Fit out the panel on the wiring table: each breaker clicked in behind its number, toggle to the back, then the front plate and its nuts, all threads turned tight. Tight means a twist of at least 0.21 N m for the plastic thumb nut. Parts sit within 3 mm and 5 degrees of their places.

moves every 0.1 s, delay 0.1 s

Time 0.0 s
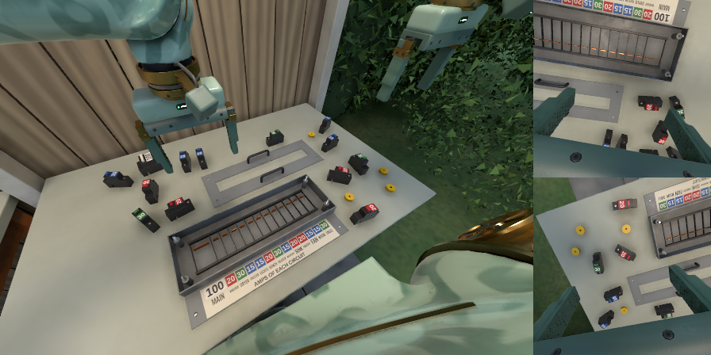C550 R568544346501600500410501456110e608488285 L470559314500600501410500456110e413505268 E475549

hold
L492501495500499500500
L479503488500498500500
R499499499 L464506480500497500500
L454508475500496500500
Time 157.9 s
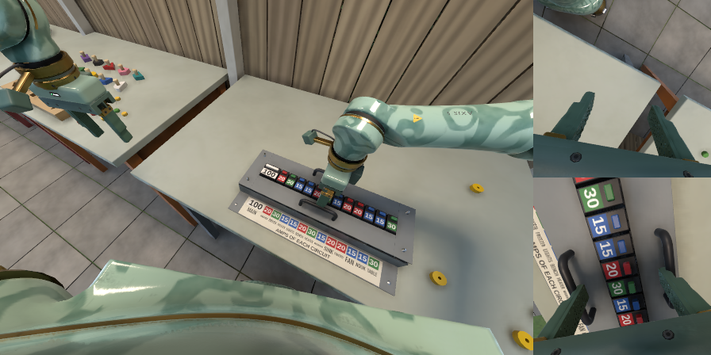C556 R538606310500600500546500589087e606538288 L411574329500600500402500521066e368531272 E509556

R500503500
R500502499
R500500499
hold
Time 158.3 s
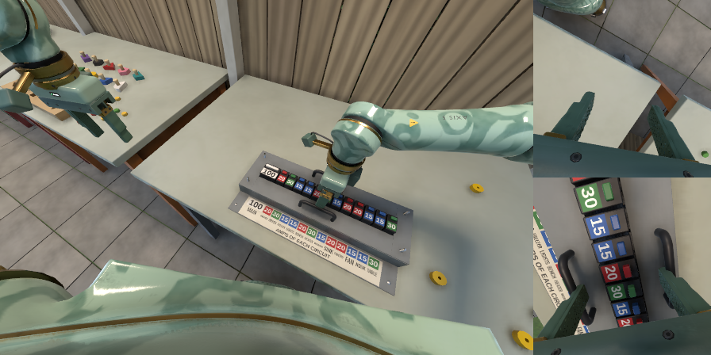C556 R538608310500600501546500589087e606539288 L411574329500600500402500521066e368531272 E509556

hold
R500499499499500500474
R500498499
R500495499
R500493499
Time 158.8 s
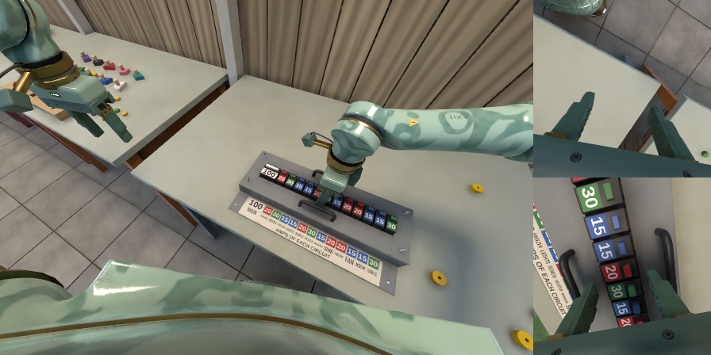C556 R538608310500600500546500589061e606539288 L411574329500600500402500521066e368531272 E509556

hold
R500498500
hold
hold
R502484500
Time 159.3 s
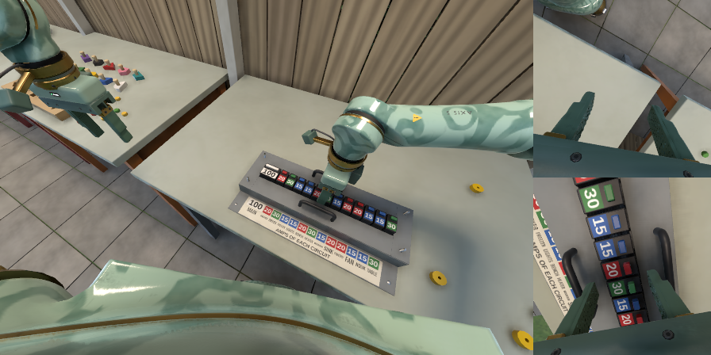C556 R538606310500600500546500589061e606538288 L411574329500600500402500521066e368531272 E509556

R508469500
R529473501500501500500
R549485503500501500497
R561493505
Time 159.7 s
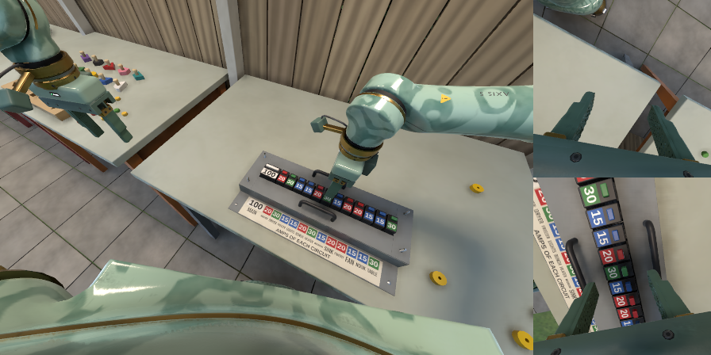C556 R544597311500600500547500588061e611532284 L411574329500600500402500521066e368531272 E509556

R564497506
R564499505500501499500
R564500505
R564500506500501499500
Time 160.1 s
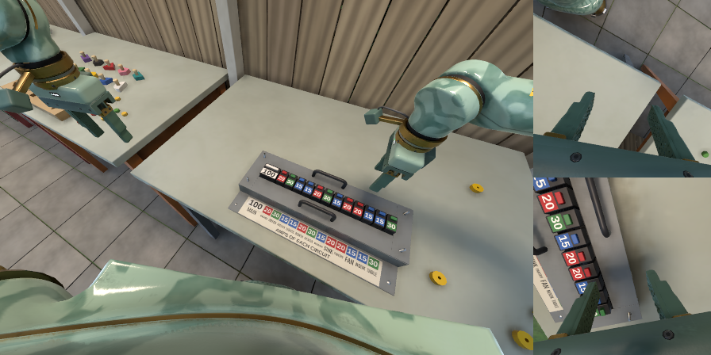C556 R571595313500600500547500588058e626531266 L411574329500600500402500521066e368531272 E509556

R564500506500501499497
R564500505500501499500
R565500505501501499500
R565500506501501499500
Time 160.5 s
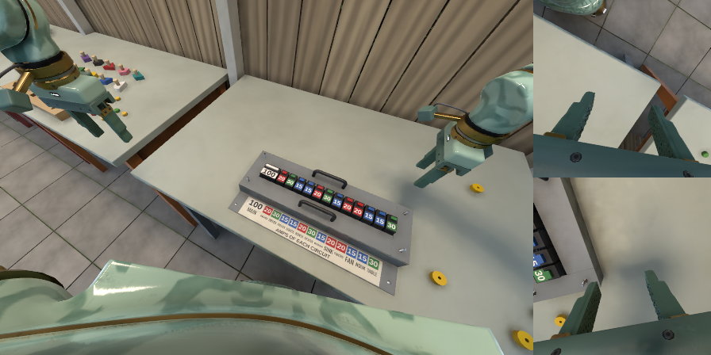C556 R599595316500600500549501587055e633532253 L411574329500600500402500521066e368531272 E509556

R565500506500501499500
R565500506500501499500e501496497
R565500506500501499497e499497502
R565498506e497498507
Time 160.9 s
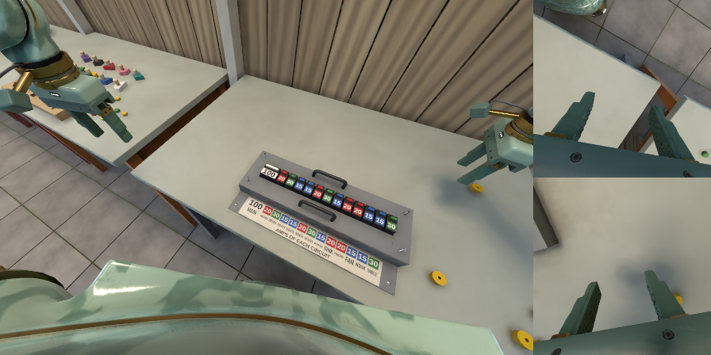C556 R627596319499600500550501587055e634532247 L411574329500600500402500521066e367531272 E509556

R564501506500501498500e495501515
R559509506
R551519505
R531528503
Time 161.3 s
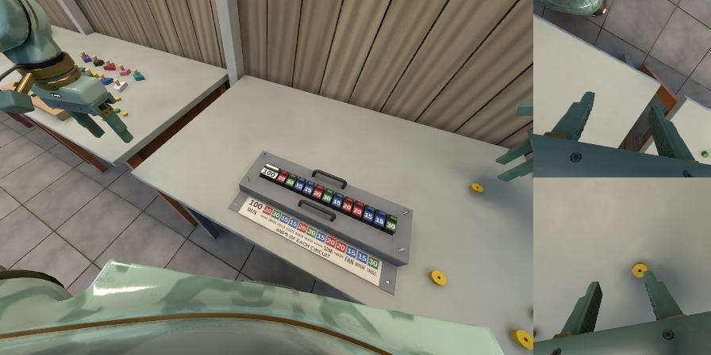C556 R654597322499600500551501586052e632533254 L411574329500600500402500521066e367531272 E509556

R512534502
R502527501
R499516500501501499500
R500508500
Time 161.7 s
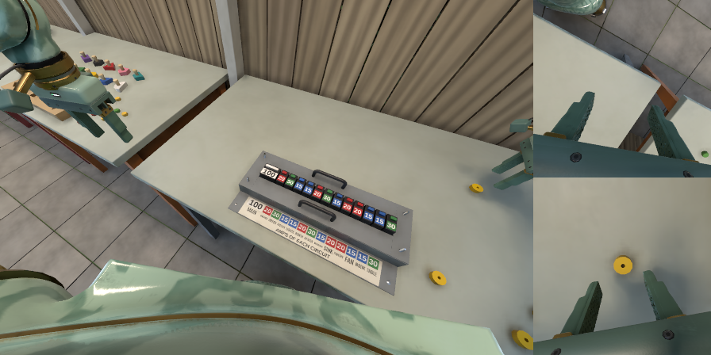C556 R662610322500600499551501586052e629539260 L411574329500600500402500521066e367531272 E509556

hold
hold
hold
R499513501500500500495
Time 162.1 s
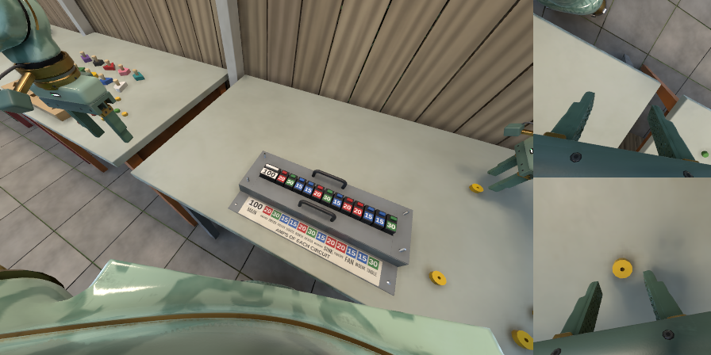C556 R662612323500600500552500586052e630540260 L411574329500600500402500521066e368531272 E509556

R499526502500500500492
R499529501
R500524500
R500513500
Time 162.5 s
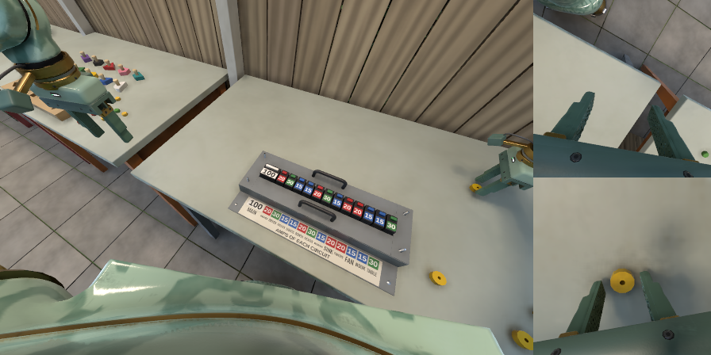C557 R662622323500600500552500586044e628545262 L411574329500600500402500521066e367531272 E509556

R499504500500499500500
hold
R500499499500500500473
hold
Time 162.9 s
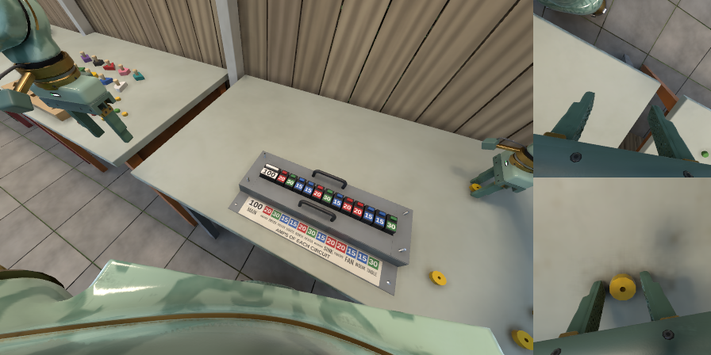C556 R662625323500600500551500586041e627547264 L411574329500600500402500521066e368531272 E509556

hold
hold
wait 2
R500483500
R500466500
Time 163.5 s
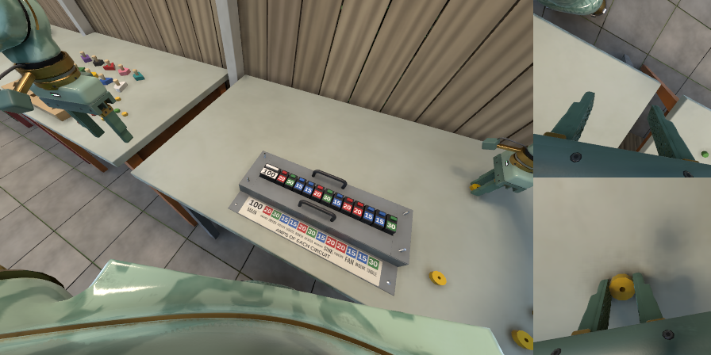C556 R662624323500600500551500586027e627547263 L411574329500600500402500521066e367531272 E509556

R499452499
R497445499
R482452502
R464466505
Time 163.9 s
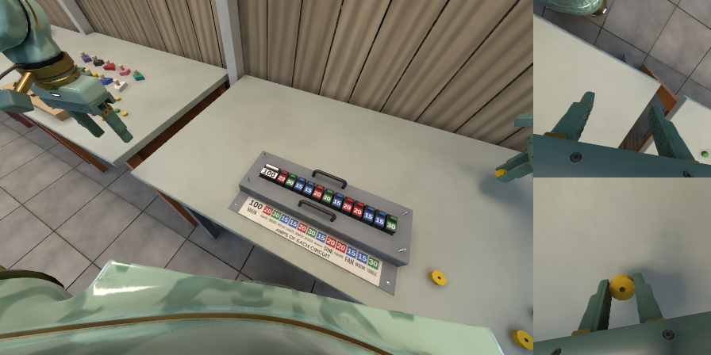C556 R661602323500600501551499586027e630537259 L411574329500600500402500521066e367531272 E509556

R450482507
R441494508499500501500
R437500509
R435500509e496494509
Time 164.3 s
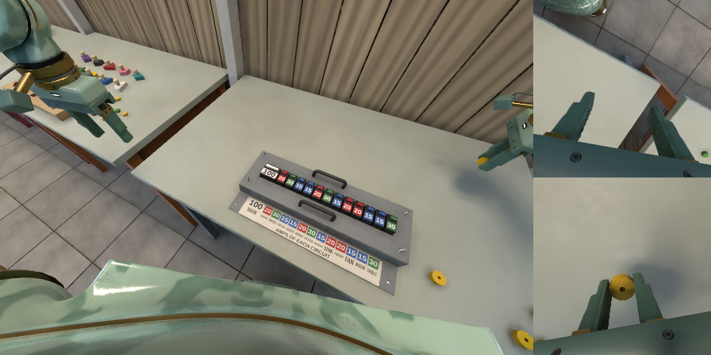C556 R638596327501600500551500586027e632532255 L411574329500600500402500521066e368531272 E509556

R436500509e494495513
R436500509
R437501509500499501500
R436501509
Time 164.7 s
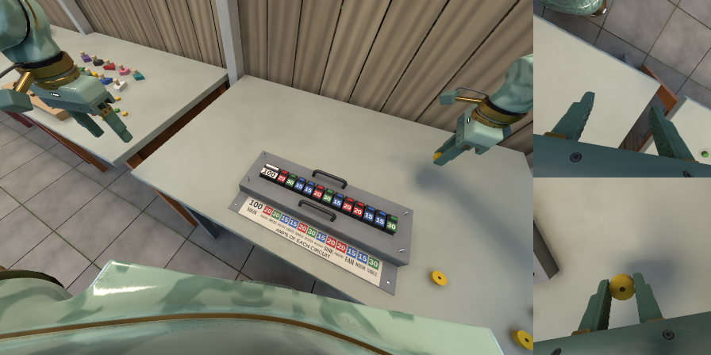C556 R611595330501600500551500586027e629530260 L411574329500600500402500521066e368531272 E509556

R437500509
R438500509
R437500509
R438500509
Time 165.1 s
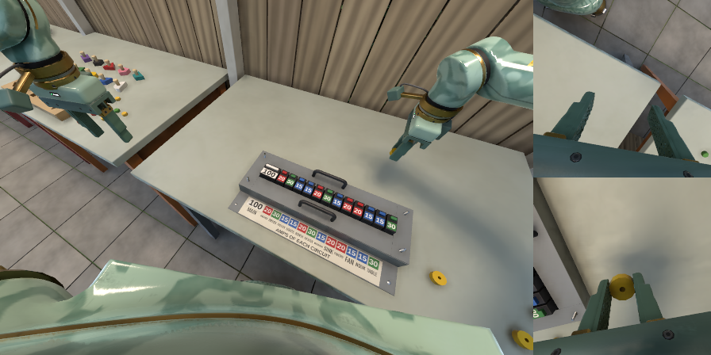C556 R583596334501600500551500586027e622530272 L411574329500600500402500521066e368531272 E509556

R438500509
R438500509
R438499509
R438500509500499501500
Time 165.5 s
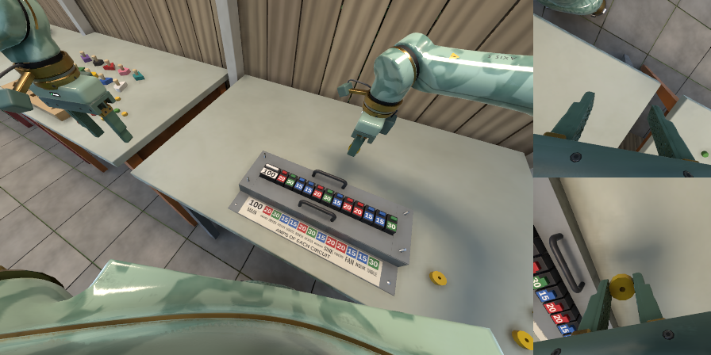C556 R556596338501600500551500586027e608530286 L411574329500600500402500521066e368531272 E509556

R438500509
R439500509
R438499509
R439499509501500500500
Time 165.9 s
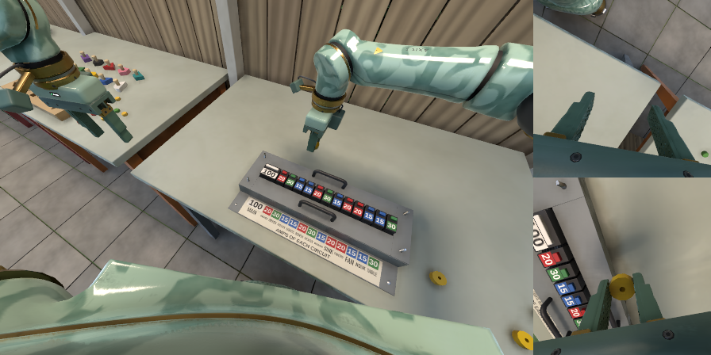C556 R528596342500600499550501587027e588531298 L411574329500600500402500521066e368531272 E509556

R440499509
R442501509
R455508507
R471516505
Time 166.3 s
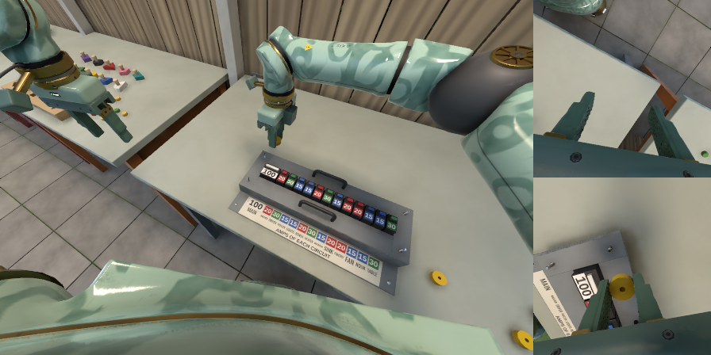C556 R503596345501600499550501587027e563532303 L411574329500600500402500521066e368531272 E509556

R487516503
R497513501
R501507500
hold
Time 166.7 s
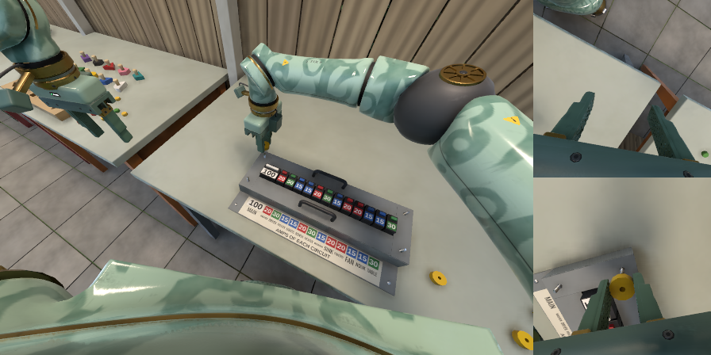C556 R497603346500600499550500587027e554537303 L411574329500600500402500521066e368531272 E509556

hold
hold
R501503500
R500507500
R500508500
